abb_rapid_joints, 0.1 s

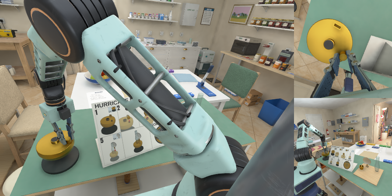R joints -62 44 -29 90 25 53 165, 435 371 146, 0 -1 -100, 65 -76 1, 24. Torso joints 404. Base. Camera -82 209 635, 81 -29 -51, -29 -95 8
MoveAbsJ [-62.4,44.5,-28.8,89.6,24.6,52.5,164.8], vmax, fine, tool0;
g_MoveTo 23.5;
Set_torso [404.0];
Set_base [0.0,0.0,0.0];

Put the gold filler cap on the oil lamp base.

MoveAbsJ [-62.5,44.4,-28.9,89.3,24.5,52.9,164.9], vmax, fine, tool0;
g_MoveTo 36.7;
